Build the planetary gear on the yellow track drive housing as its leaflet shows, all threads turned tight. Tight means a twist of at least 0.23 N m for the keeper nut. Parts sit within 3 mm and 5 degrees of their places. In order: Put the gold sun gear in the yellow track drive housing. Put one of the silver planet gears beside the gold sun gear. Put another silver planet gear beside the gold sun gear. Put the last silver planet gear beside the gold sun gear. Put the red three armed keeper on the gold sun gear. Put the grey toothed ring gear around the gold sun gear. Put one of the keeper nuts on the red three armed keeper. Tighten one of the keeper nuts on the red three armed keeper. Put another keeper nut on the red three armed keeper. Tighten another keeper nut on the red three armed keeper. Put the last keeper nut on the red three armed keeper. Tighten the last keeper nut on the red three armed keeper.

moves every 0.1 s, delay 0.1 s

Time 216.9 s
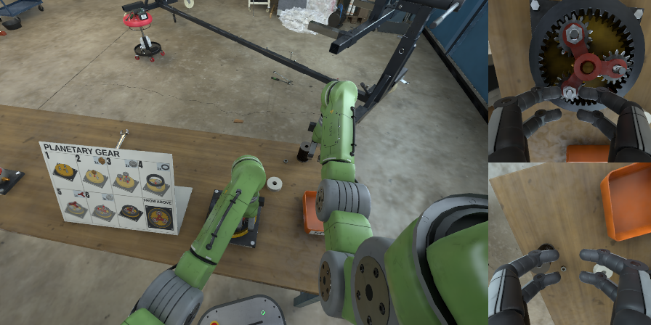C552 R566656381500600500464500407027t519479631i518521631m482522631r482479630e553610306 L502671325500600500506500600019t518517631i518482631m482483631r482517631e464625259 E487553

L499499499t500496500i500505500m500505500r500495500e501503502
Lt500497500i500503500m500505500r500495500
Lt500502500i500500499m500505500r500495500
Lm500505500r500495500
Lm500505500r500495500
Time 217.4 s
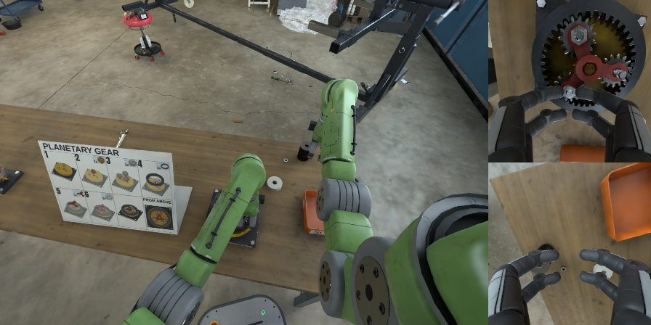C552 R566655381500600500464500407027t519479631i518521631m482522631r482479630e553609306 L501670325500600500505500600016t518516631i518484631m482490631r482510631e464625259 E487553

Lm500505500r500495500
Lt500496498i500505498m500504497r500496497
Lt500490495i500514493m500511492r500488492
Lt500485492i500521487m500519485r500481485
Lt500486491i500522485m500520484r500480484
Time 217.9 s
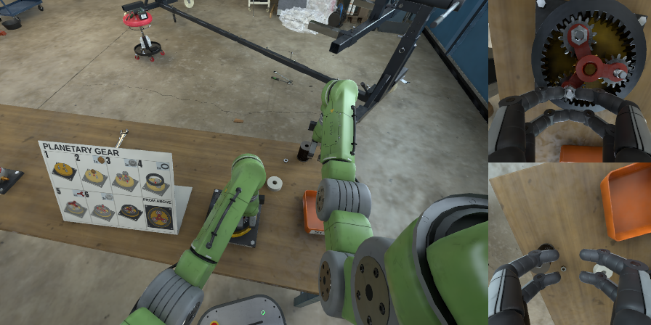C552 R566655381500600500464500407027t519479631i518521631m482522631r482479630e553609306 L501670325500600500505500600012t518513629i518486630m482495629r482505629e464625259 E487553

Lt500484491i500524484m500521484r500479484
L500500499500501500500m500521485
L500500498500507500500
L499500496500513500500
L499500496500515500500
L500500496500514500500
L500501497500511500500
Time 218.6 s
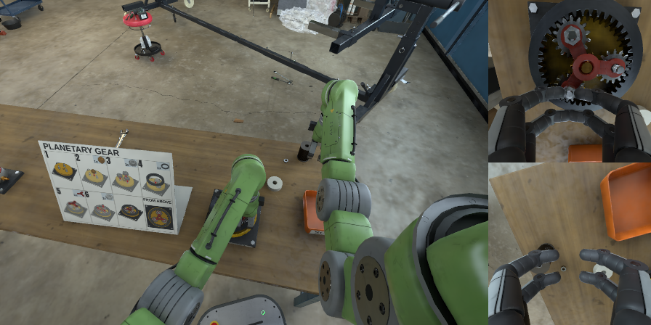C552 R566655381500600500464500407027t519479631i518521631m482522631r482479630e553609306 L501670324500600500520500598013t518513630i518485631m482495629r482505629e464626259 E487553

L500501497500508499500
hold
hold
hold
Lt501492495i500514493m500511493r500489493
Lt500501500i500501500m500501500r500499500
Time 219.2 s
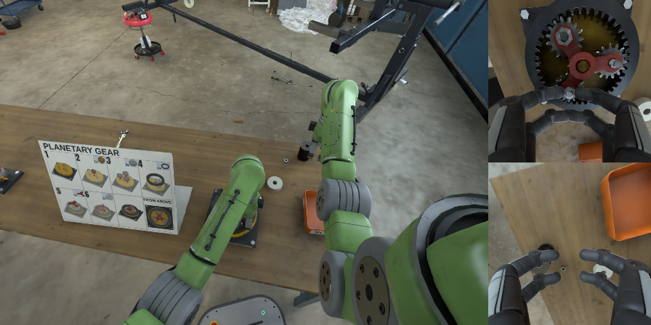C552 R566655381500600500464500407027t519479631i518521631m482522631r482479630e553609306 L501670324500600500528500596013t518513631i518485631m482495629r482505629e464626259 E487553

Li500499500m500499500r500501500
Lt500502500i500498500m500499500r500501500
Lt500502500i500497500m500498499r500501499
Lt500503500i500497500m500498499r500502499
Lt500508500i500492500m500489500r500512500
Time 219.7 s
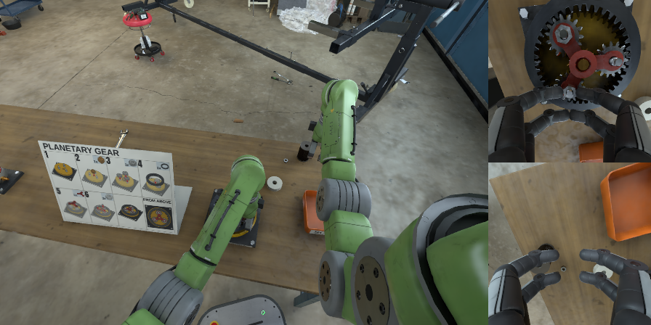C552 R566655381500600500464500407027t519479631i518521631m482522631r482479630e553609306 L501670324500600500529500596018t518516631i518483631m482492629r482507629e464626259 E487553

Lt500505500i500494500m500489501r500512501
Lt500502500i500497500m500490502
Li500502500
hold
hold
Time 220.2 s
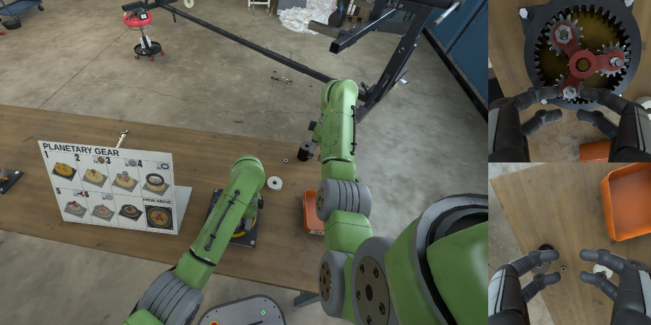C552 R566655381500600500464500407027t519479631i518521631m482522631r482479630e553609306 L501670324500600500529500596027t518521631i518478631m482481631r482519630e464627259 E487553

hold
hold
R489500505 L499488499
R477502512 L497475498
R466504519 L489465496
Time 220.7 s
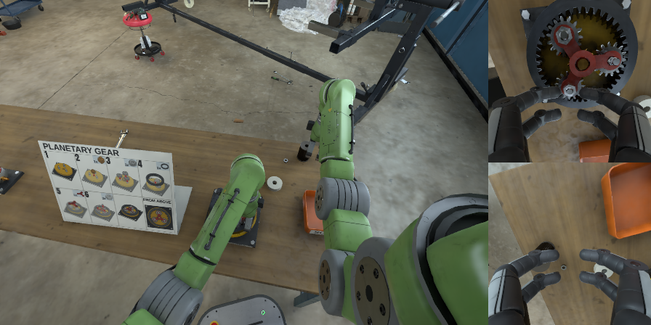C552 R561656383500600500464500407027t519479631i518521631m482522631r482479630e551609309 L501665324500600500529500596025t518520631i518480631m482481631r482519630e464624259 E487553

R460506523 L480463493
R458510525 L467470489
R460517523 L457482485
R469528517 L452492483
R479535511 L450497483
